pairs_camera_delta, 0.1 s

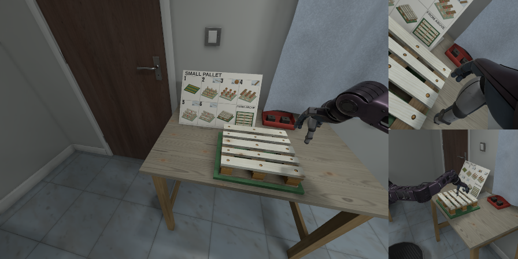R 379 11 512, 0 79 61, 20 -60 77, 70, tips 12 -2 105, 20 81 106, 5 80 106, -8 34 55, -18 32 50. Base. Camera 488, 0 -79 -61

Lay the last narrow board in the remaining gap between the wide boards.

done
